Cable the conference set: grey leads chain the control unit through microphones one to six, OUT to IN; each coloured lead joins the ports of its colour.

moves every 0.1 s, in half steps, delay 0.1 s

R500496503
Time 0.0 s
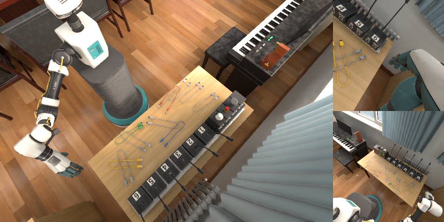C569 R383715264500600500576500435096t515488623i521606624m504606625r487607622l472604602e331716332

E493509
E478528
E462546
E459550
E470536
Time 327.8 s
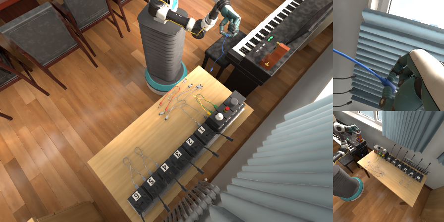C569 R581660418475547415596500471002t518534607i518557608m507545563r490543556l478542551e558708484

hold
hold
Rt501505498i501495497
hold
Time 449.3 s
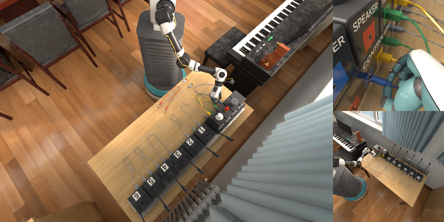C569 R605791383537585462428500430000t518535607i519555608m507543574r490540566l478539560e534756456

Rt500503497i501495497m500500498r500501499l500500498
Rt501506496i502491495m500500497r500500497l501500497
Rt501507496m500500497r500500497
R500494500500502500500t501508496i502491495m500500497r500500497l501501497
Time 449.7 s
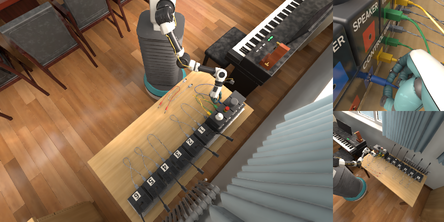C569 R605791383537585462428500430000t518536606i519555608m507543572r490540564l479539557e534756456

R501494498500504500500t501509496m500500497r500500497
R507492494500506500500i501490495m500500497r500500497l500500498
R514492490499508498500m500500497r500500497l500500498
R519490487499510498500t501508496m500500497l500501498
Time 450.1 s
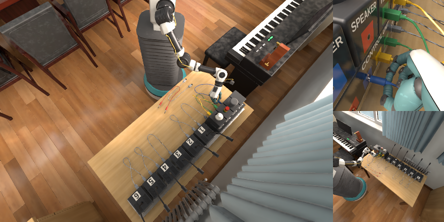C569 R604792383535585461426499433000t518537605i523553607m507543568r490540560l479540554e536754457

R524488488498510499500m500500497r500501497l500501498
R526486487498508499500
R526484489t503508496m500501498l500501498
R524484488499502498500r499501499
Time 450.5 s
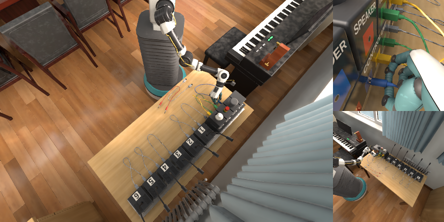C569 R605792381532585458421499438000t514538604i523552606m507544564r490541557l478541552e541752457

R522484490
hold
Rm500501499r500502499
hold
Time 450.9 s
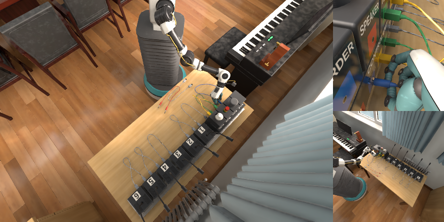C569 R606792381532585458421499439000t512539603i523552607m507545563r490543556l478542551e542751457

hold
R521486486
R523488484
R524486481
hold
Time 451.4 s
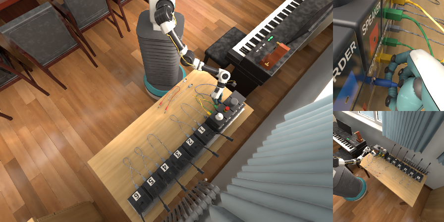C569 R606792380532585458421499439000t510540602i523552607m507546562r490543556l478542551e543750457

hold
hold
hold
R512486497t507505499i498493496m500499501r500499501l500500501
R506492500500500500500t506498503i496502499m500499505r500498503l501498502
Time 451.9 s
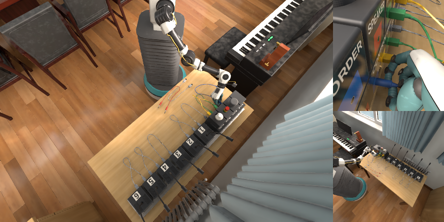C569 R607792380532585458421499439000t510539603i523552607m507545562r490543556l478542551e543750457

R505494503t505491503i495511501m500500507r500499505l501498505
R502494506t504489504i495514501m499499510r500499505l501498507
R494482510t506489503i497512500m499499509r500499504
R484470519t504494501i499505500r500500502
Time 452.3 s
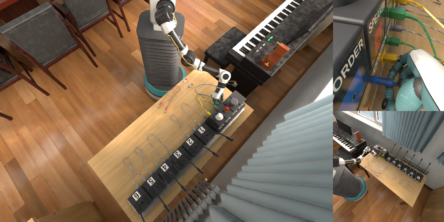C569 R607792380532585458421499439009t515530607i518564608m506544571r490541562l479539557e542751457

R467448531502496501500t502498500m500501505r500500502l500500502
R456432547503490503500m500500501r500500502
R455434549509474510500t500501499m500500499r500500502
R466450542515458517500
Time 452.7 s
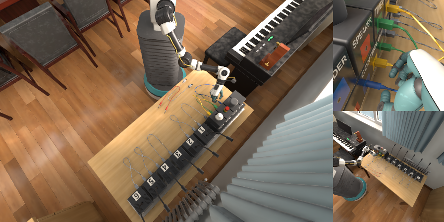C569 R601783386532586461424499435014t517526607i517567608m506543576r490541564l479539560e532757456

R477468531518446522500r500499501
R486478526518444522500r500499501
R490482523517444525500
R490482523513442526500
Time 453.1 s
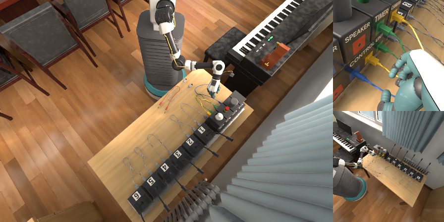C569 R597778393530594481449499414013t518527606i517567608m506543575r490540566l479539560e523758450

R490484523510442529500
R490488525507442527500
R492488525505442528500
R492492525503442528500
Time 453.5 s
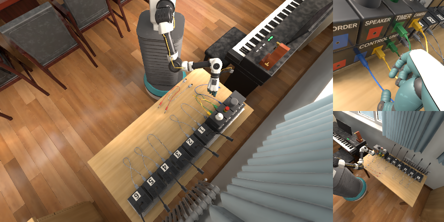C569 R595776398517599496485499401013t518527606i517567608m506543575r490540566l479539560e517757446

R492492525499442529500
R493494527497444530500
R493496529495444528500
R493498529493444527500
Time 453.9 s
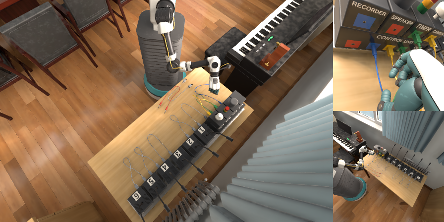C569 R593775402498600499523499403013t518527606i517567608m506543575r490540566l479539560e515757445

R491500529488442526500
R490502532486442526500
R490502532486444524500
R491502529485448521500
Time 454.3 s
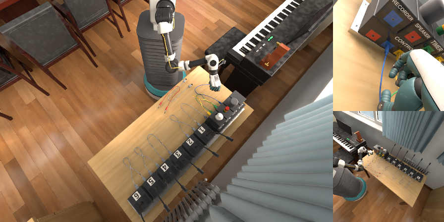C569 R591776407483598488557500418013t518527606i517567608m506543575r490540566l479539560e511759447

R492502523486458516500
R494500518488470511500
R497498511493484506500
hold
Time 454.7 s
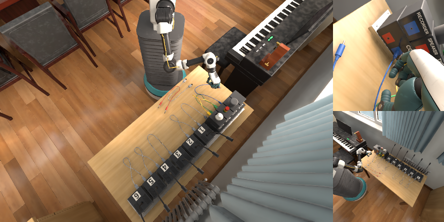C569 R589776410478594474576500435013t518527606i517567608m506543575r490540566l479539560e508761450

R499498502500498500500
hold
hold
B499499498
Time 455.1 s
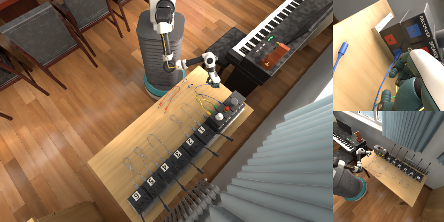C569 R589777411478594473577500437013t518527606i517567608m506543575r490540566l479539560e508761449

B495495491
B488489480
B481483468
B475478458
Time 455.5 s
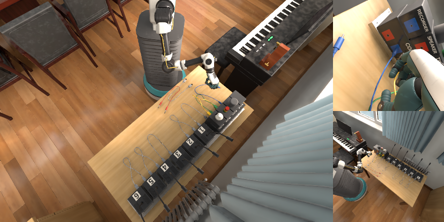C569 R582777405477594474575500434013t518527606i517567608m506543575r490540566l479539560e498761445

B470474450
B468472446
B467472443
B467472444
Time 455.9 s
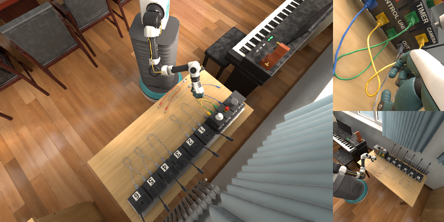C569 R547777385474594478565500424013t518527606i517567608m506543575r490540566l479539560e470761437

B469474448
B474477456
B479482464
B486487475
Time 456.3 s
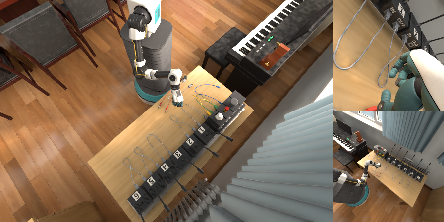C569 R512776371471594482553500415013t518527606i517567608m506543575r490540566l479539560e445761433

B493494488
hold
hold
hold
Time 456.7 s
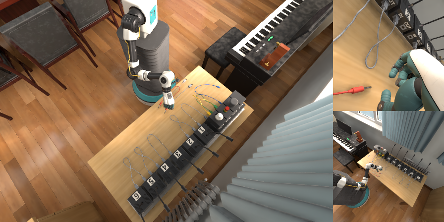C569 R504776369470594483550500414013t518527606i517567608m506543575r490540566l479539560e442761433

hold
hold
hold
hold
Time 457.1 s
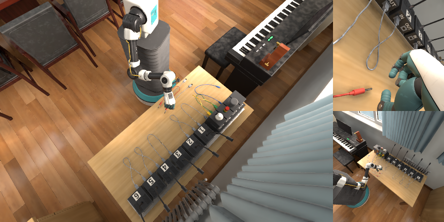C569 R504777368470594483551500414013t518527606i517567608m506543575r490540566l479539560e441761433

hold
R501498504498496501500
R500502507498490504500
R500506514494480509500
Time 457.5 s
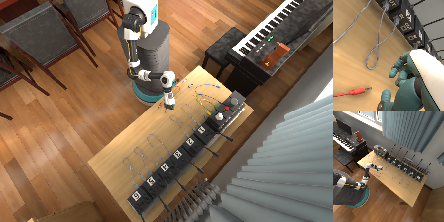C569 R504777368470594482552500414013t518527606i517567608m506543575r490540566l479539560e440761433

R501508519492472510500
R502512523489466512500
R500514524489466512500
R500514524488464514500
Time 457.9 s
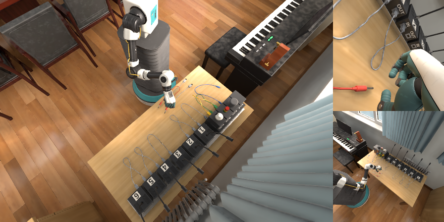C569 R504779371468590471567500425013t518527606i517567608m506543575r490540566l479539560e437763438

R502514523486464512500
R502516523485464510500
R500518524487464509500
R499518523487468509500
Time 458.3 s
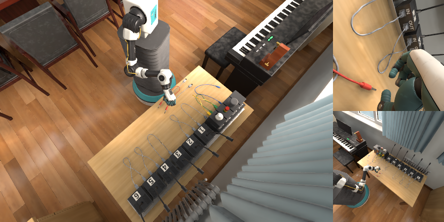C569 R504782375469584456582500443013t518527606i517567608m506543575r490540566l479539560e431765443

R499518520489472505500
R503518515492480503500
R502516510496488501500
R502510506498494501500
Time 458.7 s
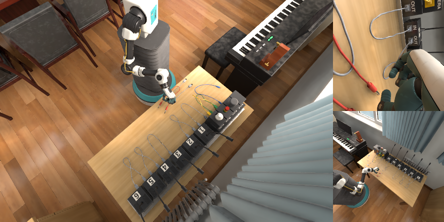C569 R504786378475580446591500458013t518527606i517567608m506543575r490540566l479539560e426765447

hold
R501498502
hold
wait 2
R501498502
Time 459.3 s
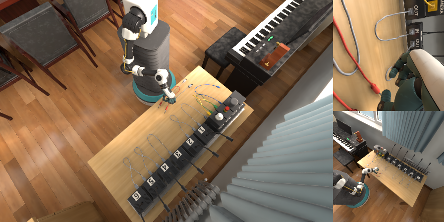C569 R504787378475580445591500459013t518527606i517567608m506543575r490540566l479539560e426765448

R503498500
hold
R503498500
R501498502
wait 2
R497506492
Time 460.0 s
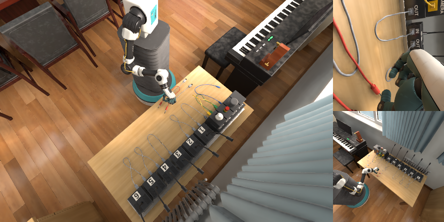C569 R505787378475580445591500459013t518527606i517567608m506543575r490540566l479539560e426766448

R491514480
R486528466500498500500
R481538459
R485542464
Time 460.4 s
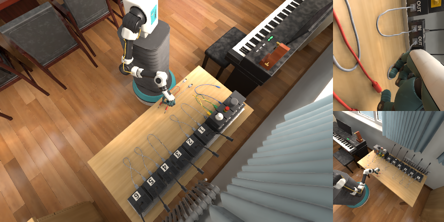C569 R503792372476580445592500460013t518527606i517567608m506543575r490540566l479539560e422763443

R490538478
R496526491
R499518498498498501500
hold
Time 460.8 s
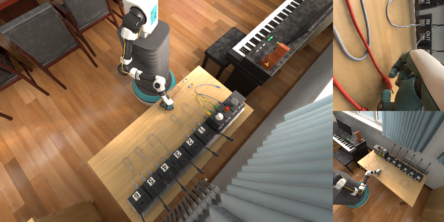C569 R501799369476580445592500460013t518527606i517567608m506543575r490540566l479539560e422762443

R501502502
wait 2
Rt500505500i501495500
R501500502
Ri500495500
